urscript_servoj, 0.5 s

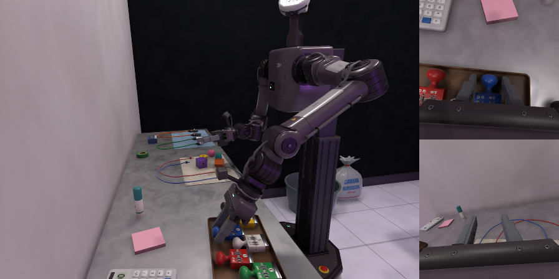R joints 5 10 -63 104 43 -13 -165, 499 95 140, 94 34 -4, 33 -92 -22, 45. L joints 66 82 -94 78 -28 7 -97, 535 558 22, 56 -5 -83, -10 -99 0, 46. Torso joints 737. Camera 651 1122 435, -17 -95 -27, -98 18 -3
servoj([0.0923, 0.1795, -1.1040, 1.8090, 0.7580, -0.2353, -2.8764]) # right
rq_move(152) # right
servoj([1.1452, 1.4357, -1.6375, 1.3584, -0.4817, 0.1247, -1.6852]) # left
rq_move(148) # left
set_torso([0.737])

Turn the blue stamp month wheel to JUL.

servoj([1.1448, 1.4341, -1.6377, 1.3547, -0.4817, 0.1275, -1.6853]) # left
rq_move(254) # left
